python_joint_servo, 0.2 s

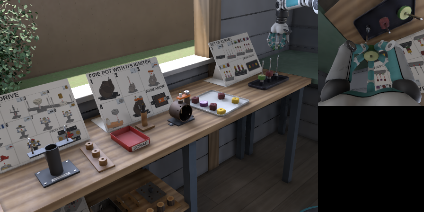R joints 48 61 40 0 71 -42, 575 -572 225, 10 -10 -99, 99 -10 11, 35, tips 0 -25 147, 25 -8 147, 15 21 146, -15 21 146, -24 -8 147. Torso joints 731. Base. Camera 47 1325 665, 57 -72 -40, -80 -59 -7
arm.servo_j([0.838, 1.067, 0.694, 0.003, 1.239, -0.737])
arm.gripper.move(0.035)
arm.move_thumb(0.000, -0.025, 0.147)
arm.move_index(0.025, -0.008, 0.147)
arm.move_middle(0.015, 0.021, 0.146)
arm.move_ring(-0.015, 0.021, 0.146)
arm.move_little(-0.024, -0.008, 0.147)
torso.move(0.731)
base.move(0.000, 0.000, 0.000)

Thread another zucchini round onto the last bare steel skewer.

arm.servo_j([0.860, 1.100, 0.640, 0.001, 1.253, -0.732])
arm.gripper.move(0.020)
arm.move_thumb(0.000, -0.014, 0.142)
arm.move_index(0.009, -0.002, 0.139)
arm.move_middle(0.006, 0.009, 0.139)
arm.move_ring(-0.006, 0.008, 0.139)
arm.move_little(-0.009, -0.002, 0.139)
